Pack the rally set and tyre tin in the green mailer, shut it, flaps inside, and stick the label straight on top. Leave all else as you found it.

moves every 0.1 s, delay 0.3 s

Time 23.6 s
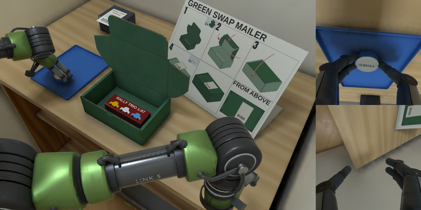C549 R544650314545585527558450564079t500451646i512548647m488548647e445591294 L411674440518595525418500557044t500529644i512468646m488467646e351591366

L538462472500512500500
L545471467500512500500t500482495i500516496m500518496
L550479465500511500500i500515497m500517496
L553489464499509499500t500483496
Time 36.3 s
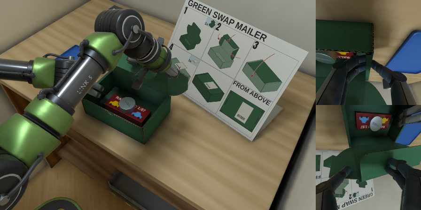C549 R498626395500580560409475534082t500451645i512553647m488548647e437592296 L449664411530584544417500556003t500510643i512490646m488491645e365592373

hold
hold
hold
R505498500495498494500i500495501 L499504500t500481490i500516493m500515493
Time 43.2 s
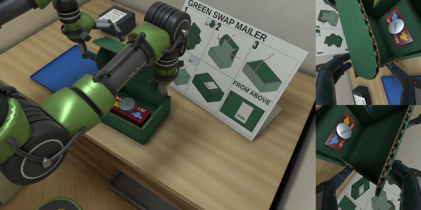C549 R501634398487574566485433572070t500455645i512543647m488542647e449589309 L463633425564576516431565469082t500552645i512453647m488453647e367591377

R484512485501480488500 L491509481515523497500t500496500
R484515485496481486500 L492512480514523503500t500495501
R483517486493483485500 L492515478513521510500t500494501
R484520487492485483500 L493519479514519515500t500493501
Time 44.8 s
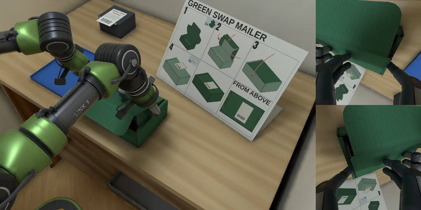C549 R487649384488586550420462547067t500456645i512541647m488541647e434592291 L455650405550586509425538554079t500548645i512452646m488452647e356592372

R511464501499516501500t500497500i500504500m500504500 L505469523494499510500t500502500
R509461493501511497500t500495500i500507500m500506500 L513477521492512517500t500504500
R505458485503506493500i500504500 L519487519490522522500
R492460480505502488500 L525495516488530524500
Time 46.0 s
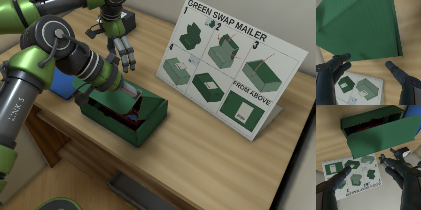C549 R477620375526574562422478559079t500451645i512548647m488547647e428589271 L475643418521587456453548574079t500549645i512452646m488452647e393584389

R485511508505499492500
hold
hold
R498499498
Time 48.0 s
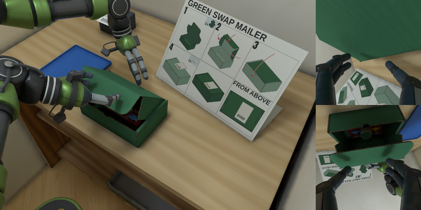C549 R463630378542558570417492556079t500451645i512548647m488547647e438588264 L486654412537562431484578561079t500549645i512452646m488452647e399580397

R503520506498501497500 L498500498502500498500
R503516506498502497500 L498500499502500498500
R503514505498501498500 L498500498503500498500
R505514507499498499500 L498500498503500498500
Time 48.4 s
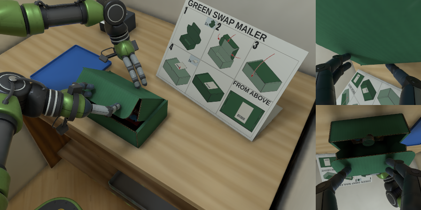C549 R463639378543558569417496556079t500451645i512548647m488547647e439588266 L486655408539564433487575564079t500549645i512452646m488452647e395582393

R507515509499496500500 L498500497504500497500t500501500
R505517506500495500500 L497502496507500494500
R500518501500496499500 L496503495511500492500
R497517496500497499500 L495504494513500491500
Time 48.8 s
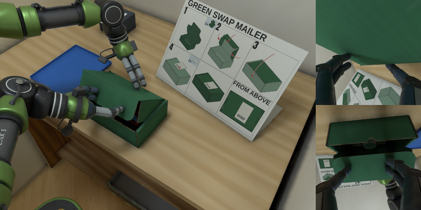C549 R465644380545559568417499556080t500451645i512548647m488548647e438589270 L486655408540565435488574567080t500549645i512452646m488452647e392584391

R496515495 L495503494512500492500
R496512495 L495504494511500492500t500499500
R496511495500499500500 L495504494511501493500i500501501
R496507497t500499500 L496504495508501495500
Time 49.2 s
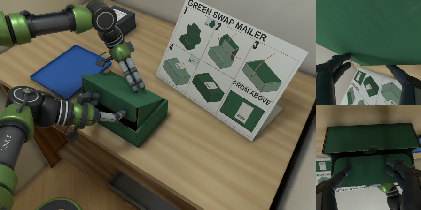C549 R465651380542559569414500552080t500451645i512548647m488548647e437589270 L485656407547569445495565576081t500550645i512452646m488452647e384587386

hold
R499500500500499499500
R500499501
hold
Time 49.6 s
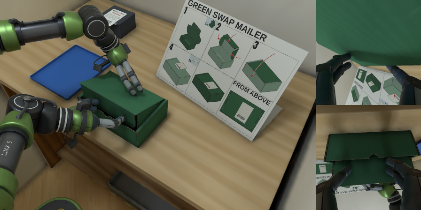C549 R464654378542559569414500552080t500451645i512548647m488548647e438589270 L484656406552570451499558582079t500549645i512452647m488452647e379589382

R499498500t500499501 L497503497502501500500
R497496497 L497504497505501498500
R494494492 L496505496509501495500
R491493489 L496506495511500493500
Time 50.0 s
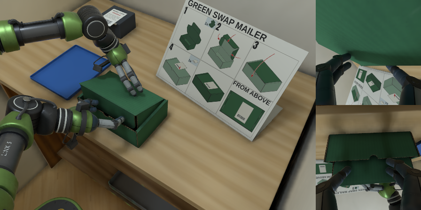C549 R464655378542559569414501551080t500451645i512548647m488548647e438589270 L484656406552570451499558582080t500549645i512452647m488452647e379589382

R493492487 L496507495512500492500
R505488483t500501500 L497505496512500492500
R519483479t500501499 L498506497511500493500
R530480475 L498505497510500494500
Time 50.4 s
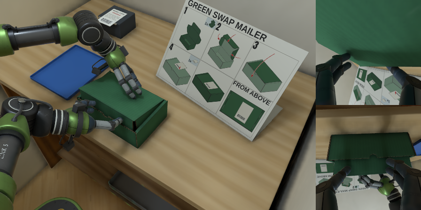C549 R462653376542559569414501551081t500450646i512548647m488548647e439589268 L484657406556571457503550586080t500549645i512451647m488452647e376590380

R534478474500500500500 L498505497510500494500i500502500
R534478474 L498505497510500493500
R532479476 L497505497510500494500
R522485483 L497504497507500495500i500502500
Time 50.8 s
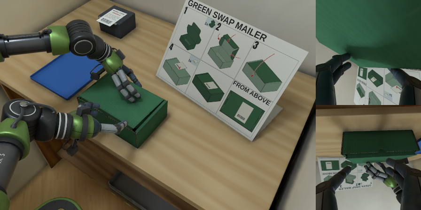C549 R469647369541559569414500551080t500451645i512548647m488548647e438586260 L484659405562571465506539592080t500549645i512451647m488452647e371591377

Li500502500
L498503499
hold
hold
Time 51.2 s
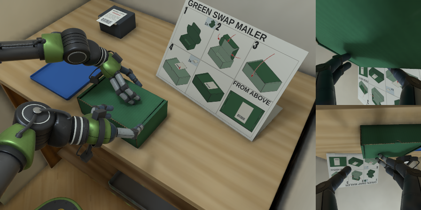C549 R479641361541559570414500551080t500451645i512548647m488548647e428582251 L483659405567569472508530595080t500549645i512452646m488452647e367591375

R505498503498499506500t500506500i500495500m500495500 L501496504496500505500i500502501
R510496507496497512500 L503486508492500508500
R515493511495496517500t500506500m500495500 L500471513491500507500
R516492512495496517500t500505500i500495500m500495500 L490462516493498503500t500495500i500504500m500504500
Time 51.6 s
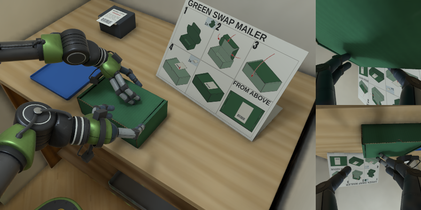C549 R479641361540560569414500551078t500452645i512548647m488547647e427582251 L483660405566569471508531595080t500549645i512451646m488452647e367591375

R515492512495496517500t500505500i500495500m500495500 L474465522492489498500t500488500i500511500m500512500
R515492511495496517500t500505500i500495500m500495500 L460473528490479494500t500488500i500511500m500512500
R514492511495495518500t500505500i500495500m500495500 L449483532487471491500t500488500i500512500m500512500
R515492511495495518500t500505500i500495500m500495500 L445488534485467489500t500488500i500512500m500512500
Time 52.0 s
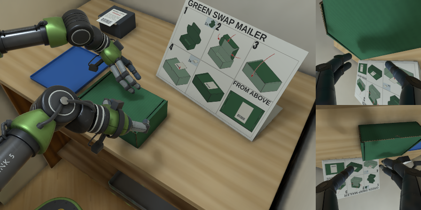C549 R485639365524571567413485547065t500459645i512541647m488541647e419585259 L481649410564569467503541591070t500544645i512457647m488456647e367591376

R515493511495495518500t500505500i500495500m500495500 L445491534485465489500t500488500i500513500m500512500
R516494511495495518500t500505500i500495500m500495500 L446493535485464489500t500495500i500504500m500504500
R516494511495495518500t500505500i500495500m500495500 L449495538484463489500t500491498i500508498m500507499
R516494511495495517500t500505500i500495500m500495500 L451497541484462488500t500497500i500504500m500503500
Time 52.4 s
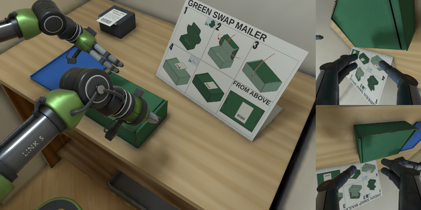C549 R489637369507577564415471544055t500464645i512537647m488536647e419588270 L465644421579558480480555581044t500531645i512470647m488469647e356592371

R516493511494496517500t500505500i500495500m500495500 L457501546483460488500t500492498i500508498m500507498
R516493511494496517500t500505500i500494500m500495500 L463505550483460488500t500481493i500516495m500516495
R516493511494495518500t500505500i500494500m500495500 L470510554483459488500t500497499i500503499m500503499
R516494512495495518500t500505500i500494500m500495500 L475513556483460488500t500506503i500496502m500497502
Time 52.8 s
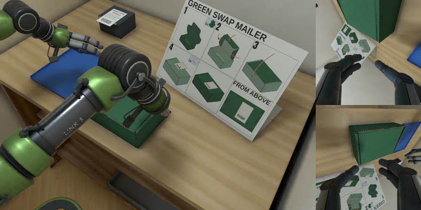C549 R494635373486580559420456541043t500470645i512531647m488530647e427591284 L448642435589545508458573554029t500523645i512478646m488476646e347590361

R516494512495495518500t500505500i500494500m500495500 L478515557483460488500
R516494511495496517500t500505500i500494500m500495500 L479515557483460488500i500495502
R516494511494496517500t500505500i500494500m500495500 L481515558483460488500
R515494510494496517500t500505500i500494500m500495500 L484515557484462489500
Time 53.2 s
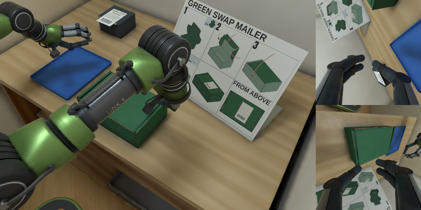C549 R500633378464577552430440540029t500477645i512523647m488524647e444591300 L437646458581537546454588509023t500521645i512481646m488480646e351591361

R515494511494495518500t500505500i500494500m500495500 L492517555487469491500
R515494511495495518500t500505500i500494500m500495500 L502519551491478494500
R516494511495495518500t500505500i500494500m500495500 L513521547495487497500
R515494510495496516500t500505500i500494500m500495500 L520521540
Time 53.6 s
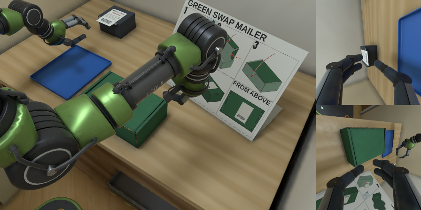C549 R505631381445571544442430541017t500483645i512516647m488518647e458587311 L431652478559539570471592474027t500523646i512479647m488478647e359592372

R510495507497497511500t500505500i500494500m500495500 L516514526499498500500
Rt500505500i500494500m500494500 L508507511
Rt500505500i500494500m500494500
Rt500504500m500494499
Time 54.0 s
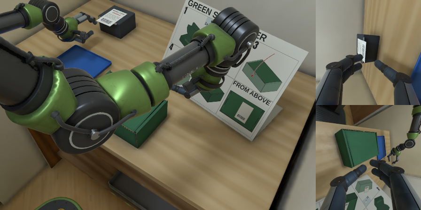C549 R510630385431562538454422543006t500488645i512511647m488513647e469581318 L435659492552540575477592467027t500523646i512479647m488478647e366591385

Rt500501500i500498499m500498499 L499498498
Rt500509496i500492496m500493497
Rt500519489i500484492m500485493
Rt500528481i500477487m500478488 L501500501
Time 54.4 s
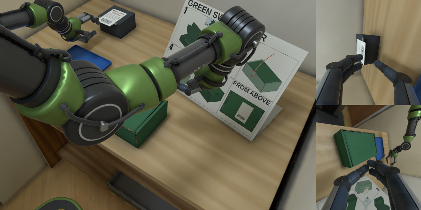C549 R510629385429560537455421543000t500494645i512505647m488507647e473579320 L436659494552541575477591467027t500523646i512479647m488478647e369590389

Rt500522486i500481490m500483491 L501500500
Rt500514492i500488493m500489494
Rt500506497i500494497m500495498
Rt500499500i500499499m500500499
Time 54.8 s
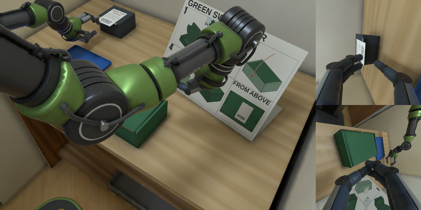C549 R511629386429560537455421543000t500501642i512500645m488501644e473579320 L437660494552541575476591467027t500523646i512479647m488478647e369590389

Rt500495502i500502501m500504502
Ri500502501m500503501
Rt500496501 L504501506t500494500i500505500m500505500
Ri500502500 L511504516
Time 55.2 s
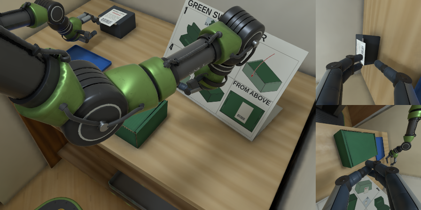C549 R510629385429560537455421543000t500499642i512501645m488503645e473579320 L437660494552541575476591467027t500523646i512479647m488478647e369590389

L517504525t500494500i500506500m500505500
Rm500502501 L519503528t500496499i500503499m500502499
Rt500497501 L516501524t500488495i500509497m500509497
L511499515t500495500i500505500m500505500
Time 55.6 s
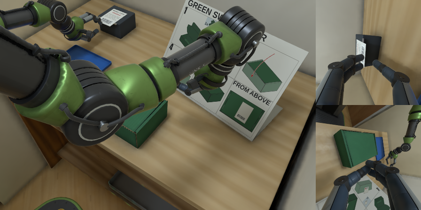C549 R510629385429560537455421543000t500497643i512502645m488505645e473579320 L440661499552540575477591467017t500517646i512483647m488483647e373588395

Rt500497501i500503501m500501500 L505499507m500503501
Lt500500502i500502501m500501501
Rt500497501 Lt500497501i500504501m500504501
Lt500495500i500505500
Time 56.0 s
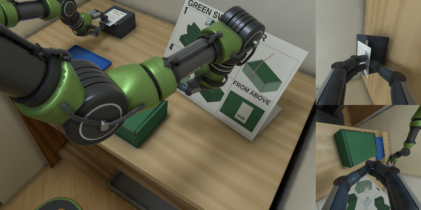C549 R511629386429560537455421543000t500496643i512502645m488506646e473579320 L445661506552541575477591467005t500510645i512489646m488488646e378585403

Rm500499500 Li500505500m500505500
Rt500510494i500492496m500490496 Lt500498499i500503499
Rt500522486i500482490m500481490 Lt500486492i500512494m500511495
Rt500527481i500477486m500477487 Lt500474484i500521489m500519490
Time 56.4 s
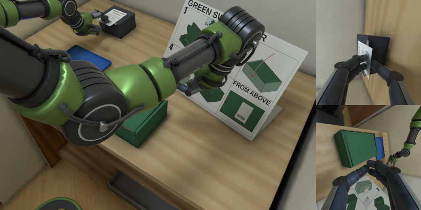C549 R510629385429560537455421543000t500494643i512505646m488506646e473579320 L445661506552541575477591467000t500508646i512491647m488491647e378585403

Rt500519488i500483491m500484491 L498499498t500469478i500527484m500525485
Rt500510494i500490495m500490495 Lt500470480i500526485m500524486
Rt500503498i500495498m500496498 Lt500472480
Rt500498501i500500501m500501500 Lt500472481
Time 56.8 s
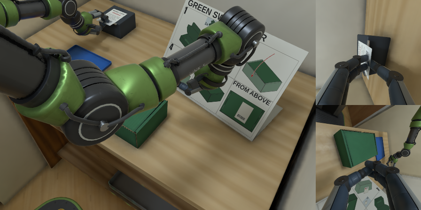C549 R511629385429560537455421543000t500502639i512500643m488500643e473579320 L445661506552540575477592467000t500506644i512493647m488493646e378585403

Rt500493503i500505502m500505502
Rt500493503i500505502m500505502
Rt500493503m500505502 L497500497
L496492495
L494483492
Rt500504499i500497499m500497499 L488475484
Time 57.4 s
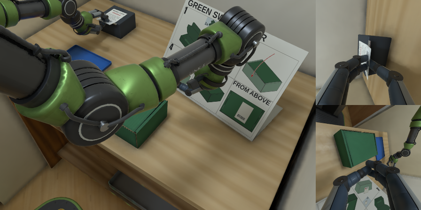C549 R511629385429560537455421543000t500498640i512503645m488503645e473579320 L445660506552540575477592467000t500505644i512493646m488493646e378585403

Rt500517491i500486493m500486493 L483467477t500474483i500526485m500524486
R499499498500500500500t500496502i500501501m500499501 L481464473
Rt500494504 L480463472
Ri500504502 L481460472
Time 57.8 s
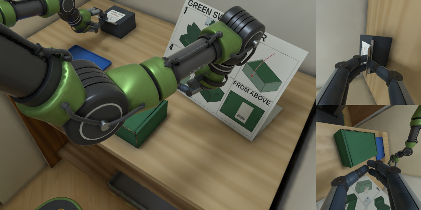C549 R511629386429560537455421543000t500493643i512505646m488506646e473579320 L444656504552541575476591467000t500504643i512493646m488493646e375587399

Rt500498502i500502501 L482456471
Rt500502500 L489457464
Rt500506497i500494497m500493497 L498464454
Rt500517489i500483491m500484491 L510478445
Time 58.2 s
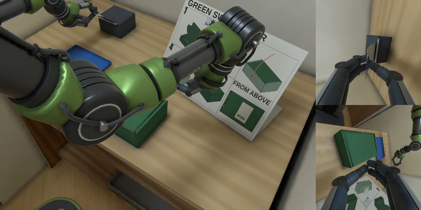C549 R510629385429560537455421543000t500491645i512505647m488505647e473579321 L437644494552541575476591466000t500504643i512493646m488493646e367591386

Rt500526482i500476486m500476486 L520490439
L526498438t500475484i500527484
Rt500515491i500486492m500486492 L528500437
Rt500508496i500492496m500492496 L527501438
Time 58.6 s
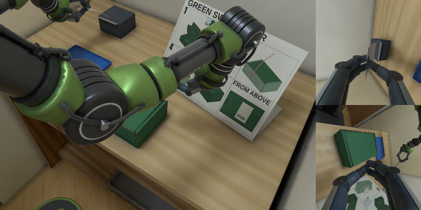C549 R511629385429560537455421543000t500495643i512502645m488502645e473579321 L435631480552541575476591466000t500504643i512493646m488493646e360592374

Rt500502499i500497499m500497499 L527502437499501500500
Rt500496502i500502501m500502501 L527502438
Rt500493503i500504502m500504502 L527501437
Ri500504501m500504501 L527501437
